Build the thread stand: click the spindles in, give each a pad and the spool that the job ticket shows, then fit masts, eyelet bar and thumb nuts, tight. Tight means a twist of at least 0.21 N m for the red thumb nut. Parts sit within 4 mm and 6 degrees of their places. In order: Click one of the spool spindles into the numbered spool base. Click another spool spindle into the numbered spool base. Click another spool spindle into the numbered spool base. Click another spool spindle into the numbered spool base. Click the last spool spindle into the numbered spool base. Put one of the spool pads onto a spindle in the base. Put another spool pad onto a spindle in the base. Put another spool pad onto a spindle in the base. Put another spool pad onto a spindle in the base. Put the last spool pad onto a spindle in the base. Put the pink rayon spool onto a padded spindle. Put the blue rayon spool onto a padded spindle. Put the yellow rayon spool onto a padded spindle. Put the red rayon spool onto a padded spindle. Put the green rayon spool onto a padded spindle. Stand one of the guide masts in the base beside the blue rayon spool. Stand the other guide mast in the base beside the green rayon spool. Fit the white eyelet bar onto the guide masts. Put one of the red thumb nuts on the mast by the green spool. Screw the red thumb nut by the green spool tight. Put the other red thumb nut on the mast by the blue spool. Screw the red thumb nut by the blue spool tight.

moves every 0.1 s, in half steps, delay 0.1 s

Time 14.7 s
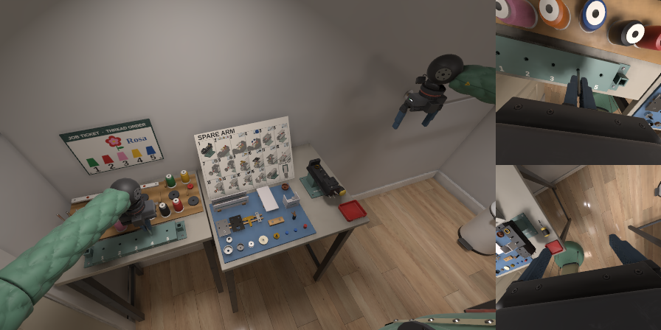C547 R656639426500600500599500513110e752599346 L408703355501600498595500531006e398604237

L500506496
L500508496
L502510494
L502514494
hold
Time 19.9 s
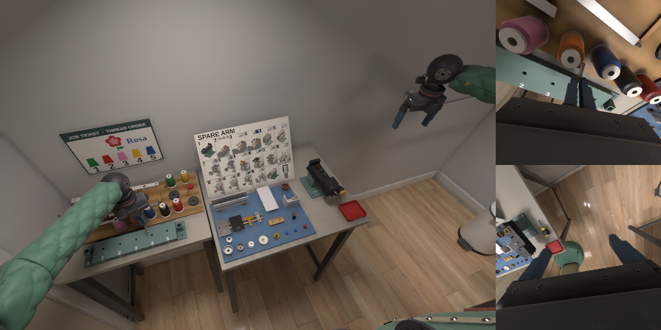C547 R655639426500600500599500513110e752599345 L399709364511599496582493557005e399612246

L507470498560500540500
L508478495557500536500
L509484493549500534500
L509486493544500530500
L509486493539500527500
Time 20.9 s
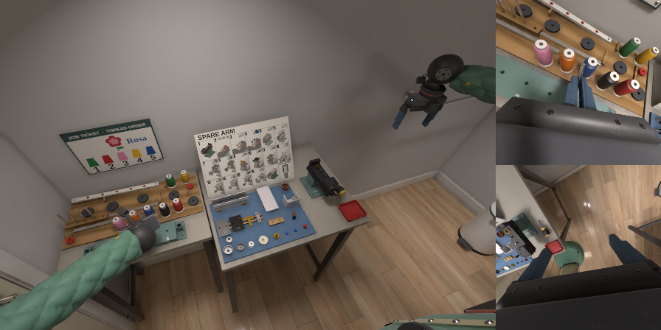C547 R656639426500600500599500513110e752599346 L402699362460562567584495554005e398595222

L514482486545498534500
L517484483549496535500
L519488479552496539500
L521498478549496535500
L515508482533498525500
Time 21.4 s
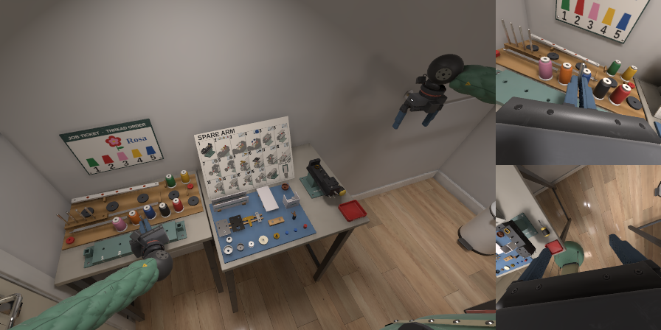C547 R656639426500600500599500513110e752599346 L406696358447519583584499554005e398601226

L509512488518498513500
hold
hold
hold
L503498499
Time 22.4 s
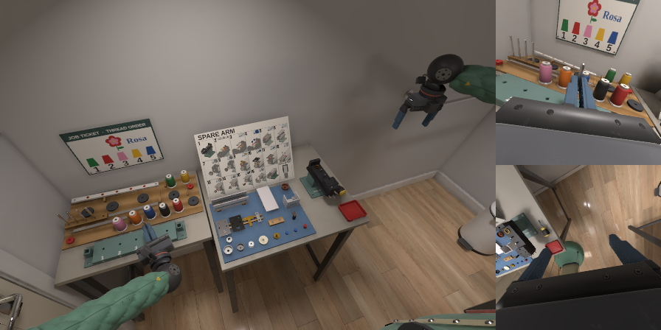C547 R655639426500600500599500513110e752599346 L408699356445499583583500555005e398609230

hold
L503500497
L503504497
L501508496501500498500
L501510496
L503512497500500500500
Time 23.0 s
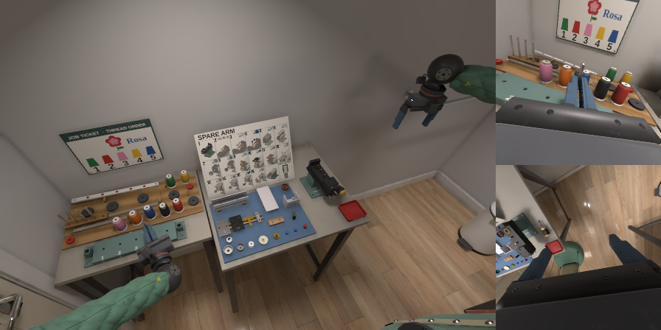C547 R656639426500600500599500513110e752599346 L407700356445499583583500555005e398610231

L503516499
L501518498
L501520498e501516520
L503514499
hold
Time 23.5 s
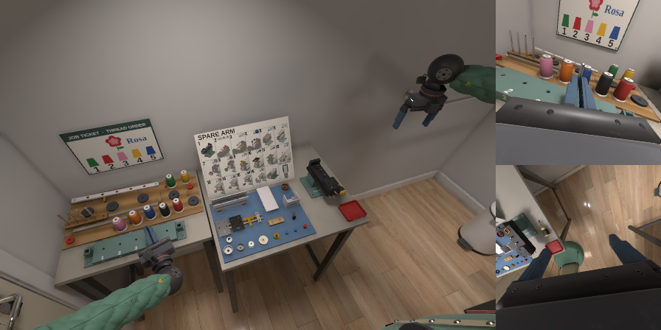C547 R656639426500600500599500513110e752599346 L408704355445498583583500555006e398613233

hold
hold
L501500496
L501496496
hold
hold
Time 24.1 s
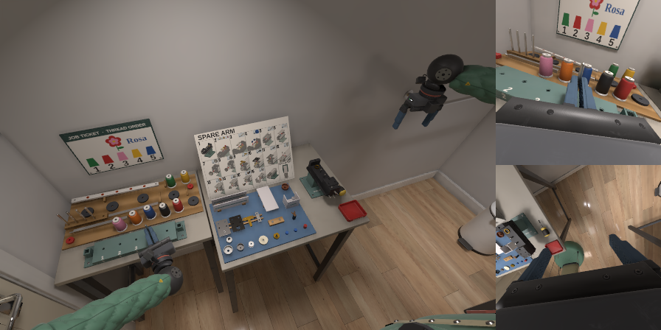C547 R656639426500600500599500513110e752599346 L407705356445498583583500555005e398613234

hold
L503496497500500500514
hold
hold
hold
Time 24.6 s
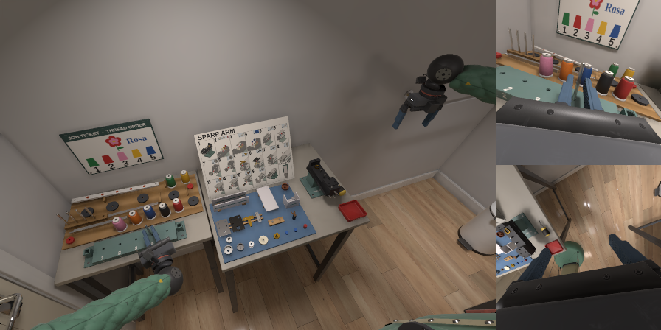C547 R655639426500600500599500513110e752599346 L408705355445499583583500555019e398612233

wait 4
L503492499
hold
hold
hold
L514496480
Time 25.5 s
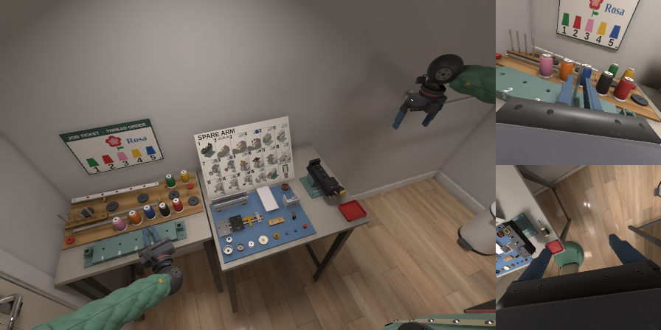C547 R656639426500600500599500513110e752599346 L408704356445499583583500555019e398612233

L526490460
L530460449
L520426458
L474418488
L424428521498500499500
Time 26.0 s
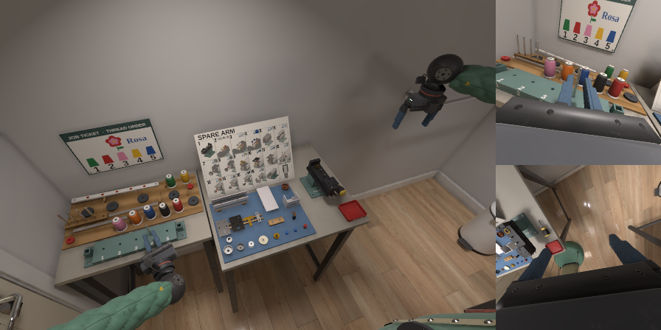C547 R655639426500600500599500513110e752599346 L412698347445499583583500555019e398606228

L390458542488500487500
L381480545476498474500
L397494536467498464500
L415498528462496460500
L433498520464496461500
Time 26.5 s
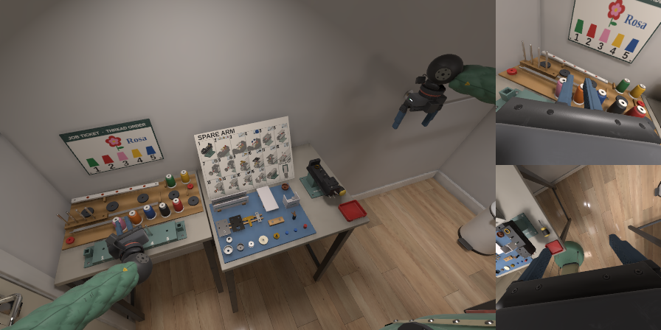C547 R655639426500600500599500513110e752599346 L385689357446525580582494557019e399591218

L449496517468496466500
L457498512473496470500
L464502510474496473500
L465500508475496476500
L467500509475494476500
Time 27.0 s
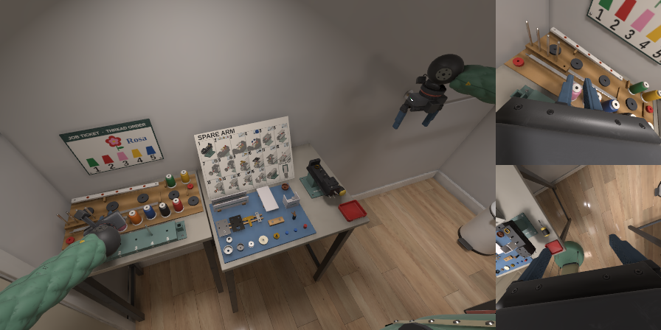C547 R656639426500600500599500513110e752599346 L373689361454556569578488562019e399588217

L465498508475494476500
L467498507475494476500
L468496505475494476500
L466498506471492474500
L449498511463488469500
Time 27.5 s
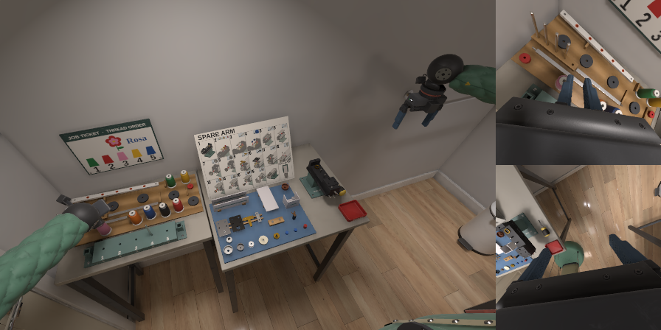C547 R655639426500600500599500513110e752599346 L363689363465578552572486568019e398590221

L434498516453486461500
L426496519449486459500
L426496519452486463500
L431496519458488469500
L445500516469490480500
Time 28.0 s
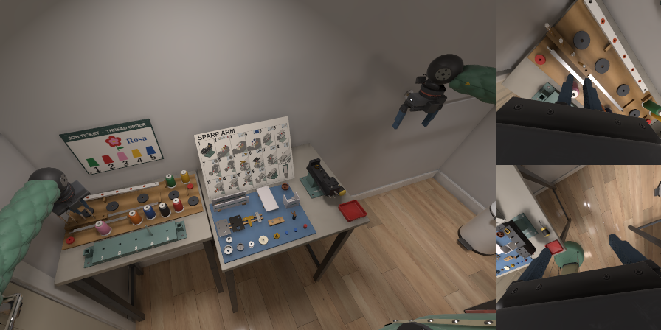C547 R655639427500600500599500513110e752599346 L344690368493599512559494581019e399615250

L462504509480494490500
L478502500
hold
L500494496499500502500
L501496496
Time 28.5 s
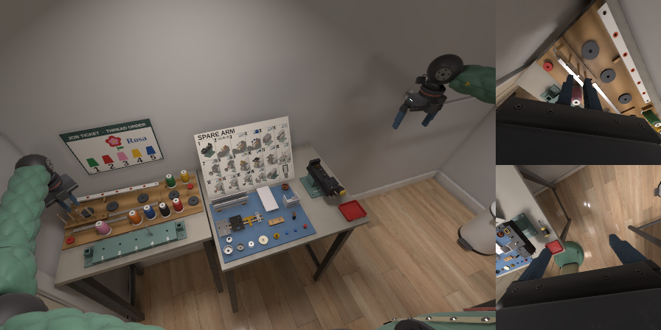C547 R656639426500600500599500513110e753599345 L337691371500600500556500583019e402620261

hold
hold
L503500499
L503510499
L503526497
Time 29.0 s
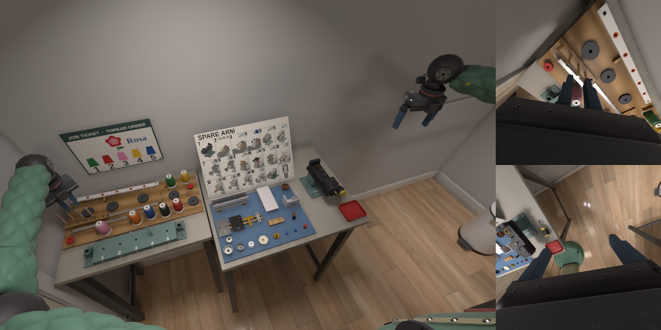C547 R655639426500600500599500513110e752599345 L337691371500600500556500583019e402620261

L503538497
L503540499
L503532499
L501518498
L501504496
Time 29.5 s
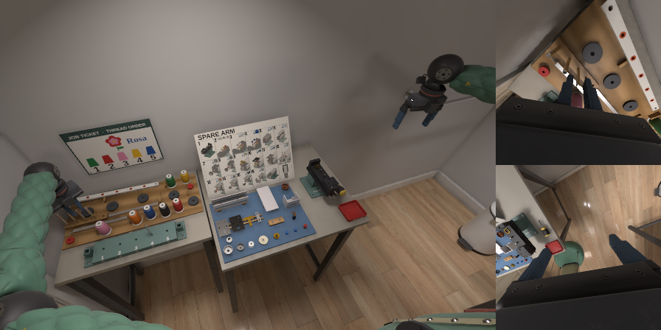C547 R655639426500600500599500513110e752599345 L337701371500600500556500583019e403624263

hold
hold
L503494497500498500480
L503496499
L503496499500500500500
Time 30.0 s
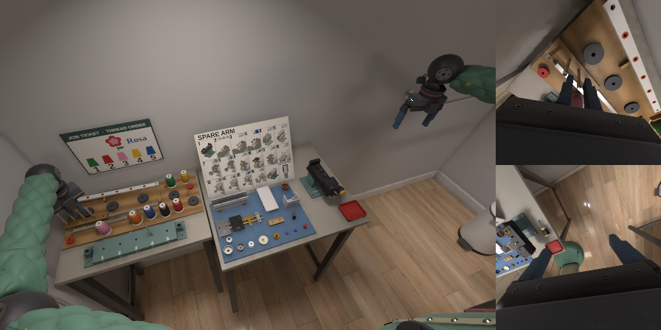C547 R656639426500600500599500513110e753599345 L337702370500600500556500583006e403624263

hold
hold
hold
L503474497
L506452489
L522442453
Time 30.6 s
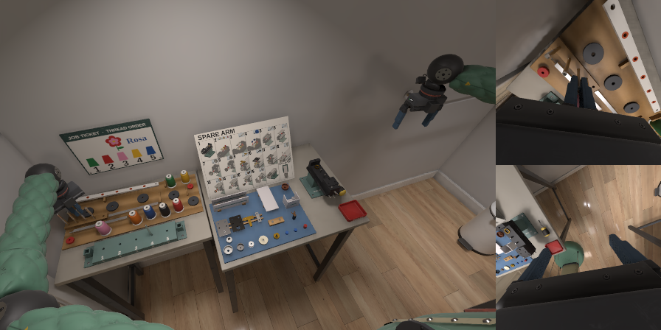C547 R655639426500600500599500513110e752599345 L337701371500600500556500583006e403624263

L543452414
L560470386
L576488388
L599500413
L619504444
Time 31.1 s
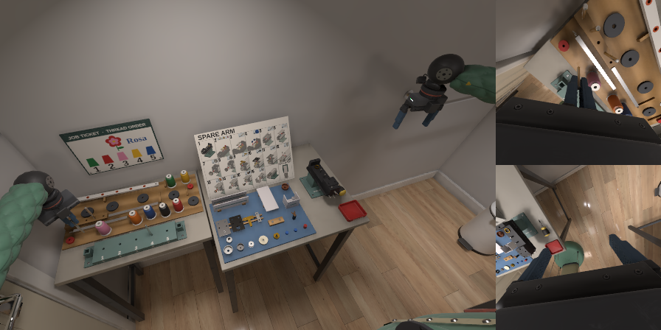C547 R656638426500600500599500513110e753599345 L350692349499600500556500583006e398602233

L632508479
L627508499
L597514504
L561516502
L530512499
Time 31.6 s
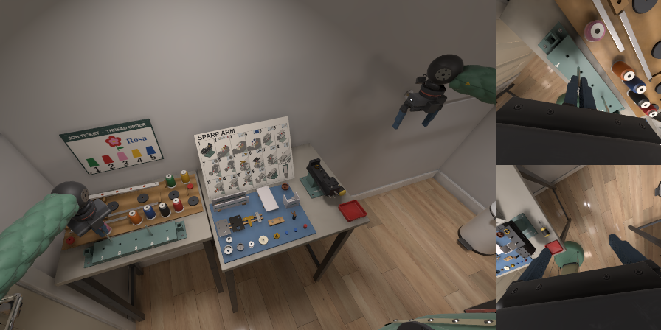C547 R656639427500600499599500513110e752599346 L378695345500600500556500583006e398596227

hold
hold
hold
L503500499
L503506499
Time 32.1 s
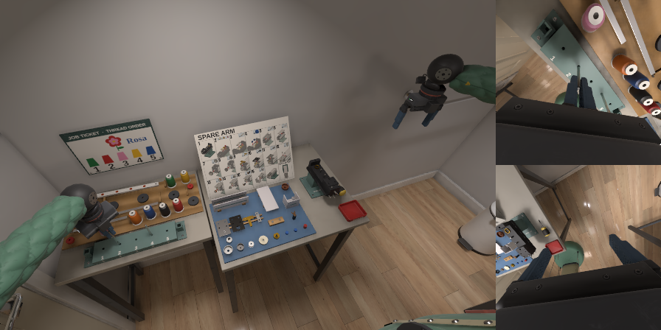C547 R655639426500600500599500513110e752599346 L381696345500600500556500583006e398596227

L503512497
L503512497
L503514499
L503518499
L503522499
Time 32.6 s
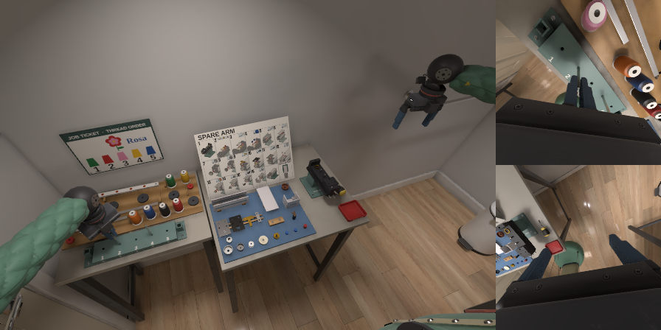C547 R655639426500600500599500513110e752599345 L381700345500600500556500583006e398598228

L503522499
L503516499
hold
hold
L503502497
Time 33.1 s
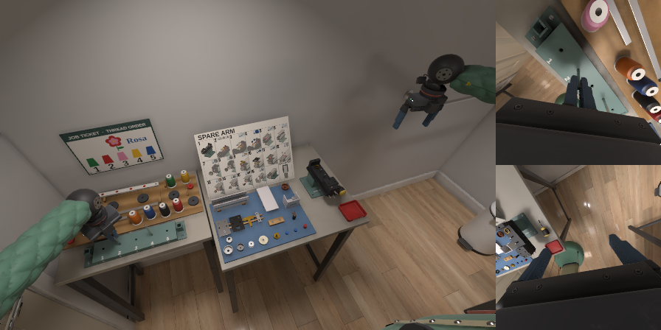C547 R656639426500600500599500513110e752599346 L381702345500600500556500583006e398599229

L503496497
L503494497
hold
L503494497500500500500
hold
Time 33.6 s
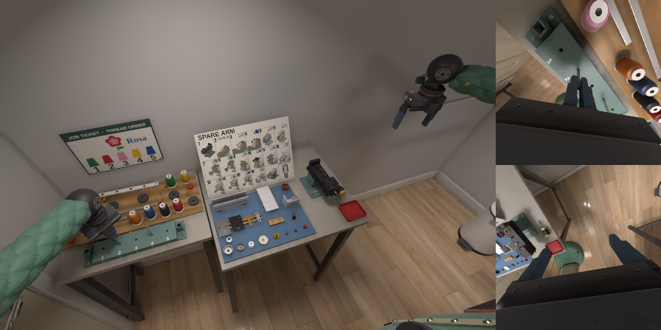C547 R655639426500600500599500513110e752599346 L381702345500600500556500583006e398599229

L503494497500500500514
hold
hold
hold
hold
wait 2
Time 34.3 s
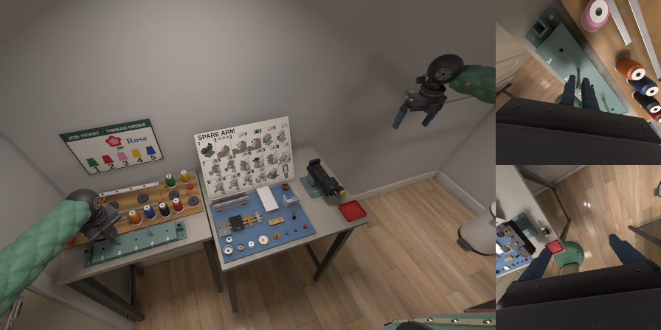C547 R655639426500600500599500513110e752599345 L381702345500600500556500583020e398598228

hold
hold
hold
L503476499
L503454499500498500500
L496420500499494502500
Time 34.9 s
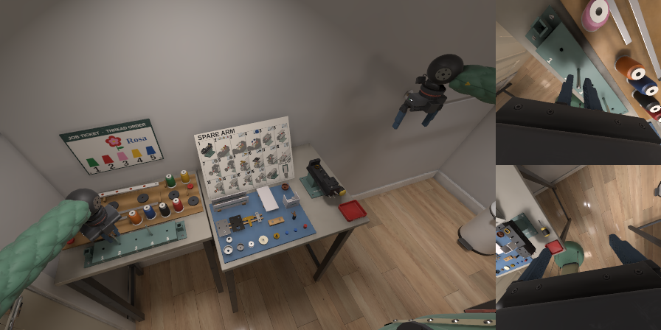C547 R655639426500600500599500513110e752599346 L381701345500600500556500583020e398598228

L486402503499490502500
L457400512500480504500
L430422523500470506500
L403458532498460510500
L390492538500456511500
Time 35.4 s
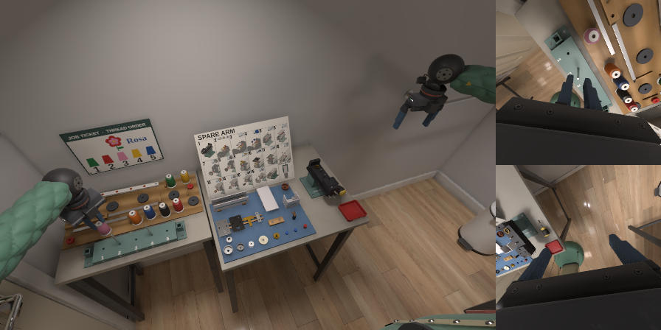C547 R656639426500600500599500513110e752599346 L370679349497600499541502591020e398597229

L387514539502454511500e501572577
L385520538501452513500e506568581
L390520538503454514500e509568589
L388522537503456514500
L396524533504462512500
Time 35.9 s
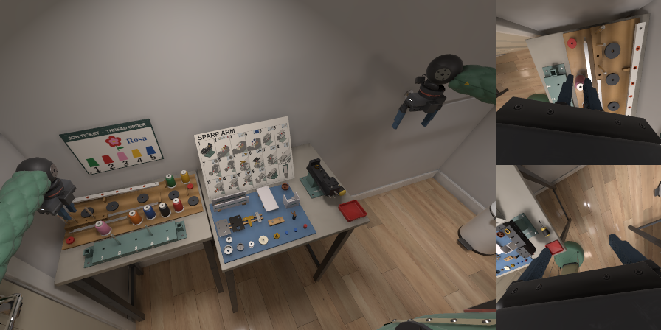C547 R655639426500600500599500513110e752599345 L341683359489599497501503600020e399612247

L403530530503468510500
L430528523504480508500
L456524514502490507500
L482512504
L494502498
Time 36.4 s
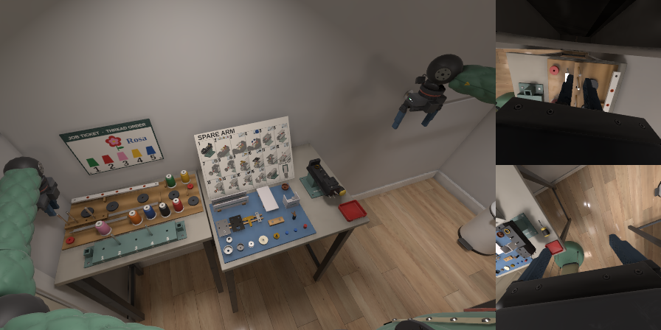C547 R655639426500600500599500513110e753599345 L322691365484599496481501598020e402621262

hold
hold
L504512500
L504530501
L502542501
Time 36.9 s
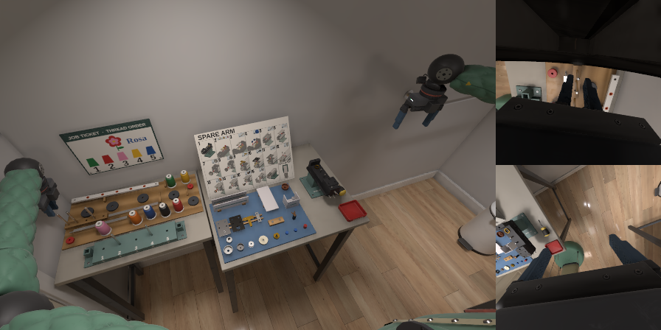C547 R656639426500600500599500513110e753599345 L321692365483598496481500598020e402622263

L501540496
L501528496
L503516497
L503506497
hold
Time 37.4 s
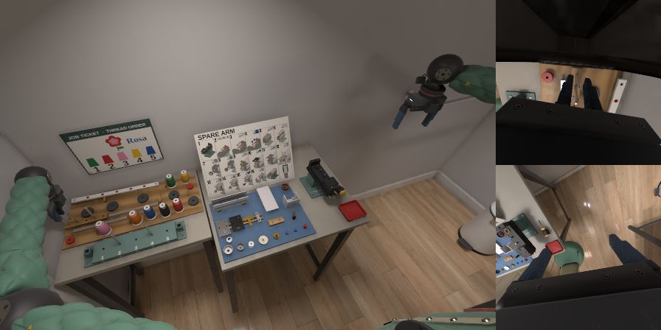C547 R655639426500600500599500513110e753599345 L321701366483598496481500598020e404626265

hold
L503496497502500501480
hold
L501494496500500500500
L503494499
